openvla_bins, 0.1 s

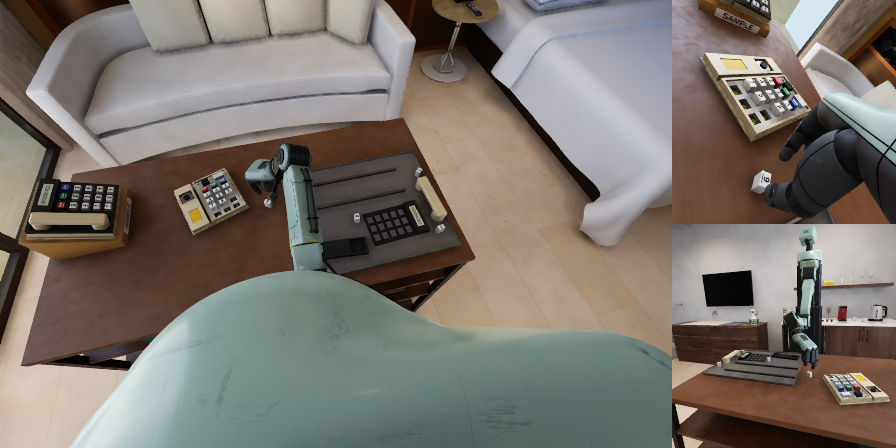R -234 -99 948, -4 47 88, -88 -44 19, 18, tips 19 30 149, 20 83 150, 8 52 89, -13 48 80. Base. Head -20 60. Camera 1646, 0 -49 -87

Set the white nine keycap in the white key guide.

128 128 128 128 138 146 40 128 128 128 128 128 128 128 128 128 128 128 128 128 128 128 128 128
